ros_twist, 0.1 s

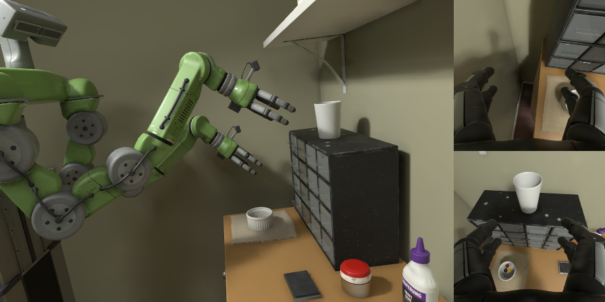R 688 20 389, 81 11 -57, 13 -99 -1, 104, tips 19 -60 147, 18 60 147, -18 60 147, -18 -60 147. L 621 305 182, 74 9 -67, 12 -99 0, 117, tips 19 67 146, 18 -66 147, -18 -67 147, -18 67 147. Camera 530 -804 471, 0 98 -20, 99 -3 -12

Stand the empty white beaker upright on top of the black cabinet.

finished: true
